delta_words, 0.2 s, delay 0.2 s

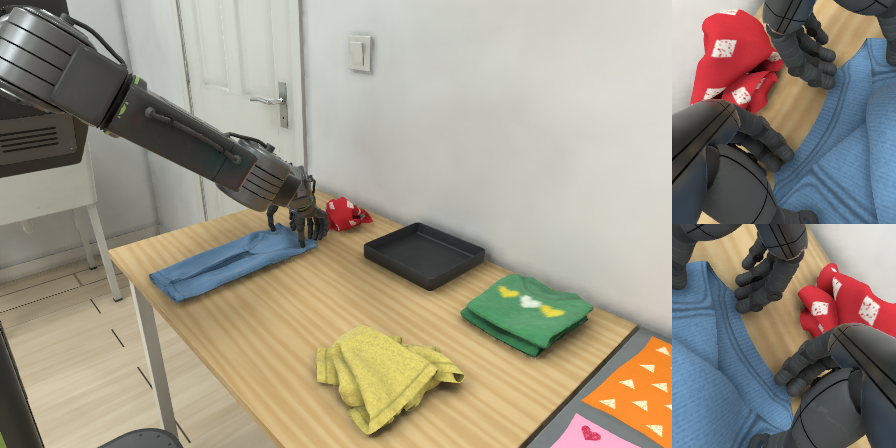R -75 536 1073, -1 100 -4, 36 4 93, 40, tips 13 13 105, 17 66 105, 3 65 105, -11 66 103, -23 67 92. L -143 537 1150, -4 100 -2, -96 -4 -28, 40, tips 12 -13 104, 18 -66 105, 3 -65 105, -11 -66 102, -23 -67 92. Base. Camera 1311, 0 42 91, 100 1 0

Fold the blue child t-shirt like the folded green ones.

R left 1 down 1 near 4 tipaway 0 close 31t502526494i500487498m500492499r500494500l500493500 L left 4 down 2 near 1 tipaway 0 close 29t502475494i499513498m500507499r500505500l500506500 B500500500
